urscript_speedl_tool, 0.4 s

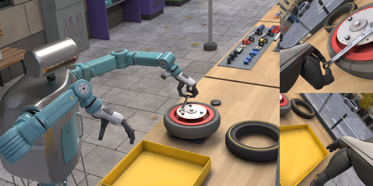R -144 754 1187, 0 100 0, 98 0 -21, 96, tips 15 -12 123, 21 106 124, 4 106 125. L 175 909 1763, 0 100 0, -96 0 27, 5, tips 18 -32 106, 18 -61 108, 6 -44 63. Base. Camera 1020, -3 44 90, 100 8 0

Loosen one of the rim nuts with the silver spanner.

speedl(in_tool([0.000, 0.000, 0.000, 0.00, 0.00, 0.00]), a=5) # right
rq_move(0) # right
set_thumb([0.000, 0.000, 0.000]) # right
set_index([0.000, 0.000, 0.000]) # right
set_middle([0.000, 0.000, 0.000]) # right
speedl(in_tool([0.012, 0.000, 0.000, 0.00, 0.00, -0.05]), a=5) # left
rq_move(255) # left
set_thumb([0.000, 0.000, 0.000]) # left
set_index([0.000, 0.000, 0.000]) # left
set_middle([0.000, 0.000, 0.000]) # left
set_base([0.000, 0.000, 0.000])
